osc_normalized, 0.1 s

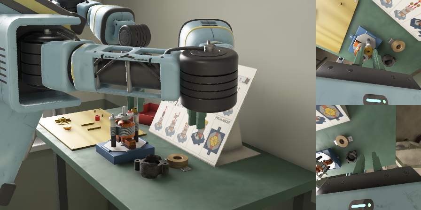R 415 -320 162, 0 0 -100, -12 -99 0, 22. L 432 -40 134, 0 0 -100, 22 -98 0, 25. Base. Camera -297 -1055 500, 60 75 -28, 78 -63 0

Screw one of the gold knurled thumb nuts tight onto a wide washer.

[0.000, 0.000, 0.000, 0.000, 0.000, 0.000, 0.60, 0.003, -0.001, -0.001, 0.000, 0.000, -0.335, 0.73, 0.000, 0.000, 0.000]
